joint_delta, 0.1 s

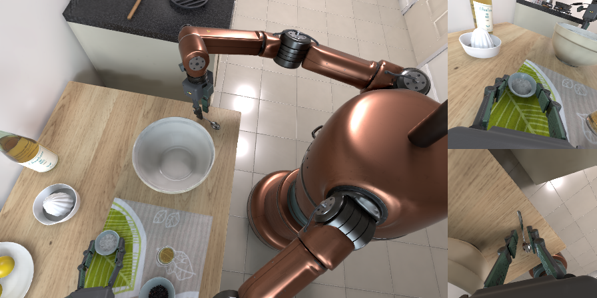R joints 100 12 -54 46 -101 105 50, 646 125 46, -13 -1 -99, 5 -100 0, 26. L joints 18 66 25 40 -66 95 -94, 572 674 25, 59 -65 -47, -74 -67 0, 69. Torso joints 191. Camera 372 490 782, 14 -36 -92, -79 -60 11

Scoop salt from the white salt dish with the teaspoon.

R488503499509497491537499 L500500500500500500500494
